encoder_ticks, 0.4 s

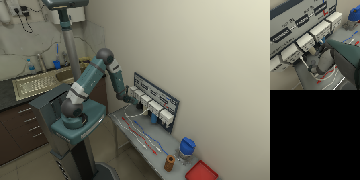R joints -75 41 127 -31 87, 162 516 1067, -45 65 -61, 88 22 -42, 12, tips 18 28 107, 17 66 108, 6 43 74. Torso joints 859. Base. Camera 660 -380 1933, -38 71 -59, 87 49 3
1194,2518,3497,1697,3037,12,18,28,107,17,66,108,6,43,74,859,0,0,2048

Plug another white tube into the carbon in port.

1195,2518,3497,1696,3036,12,18,28,107,17,66,108,6,43,74,859,35,4,2210
